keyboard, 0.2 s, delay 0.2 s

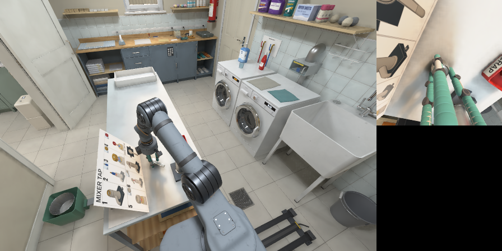R -224 818 531, 0 100 0, -9 -1 100, 44. Base. Camera 1697, 0 69 73, 100 0 0

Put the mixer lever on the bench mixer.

> d9 r43 s3 q2 x9
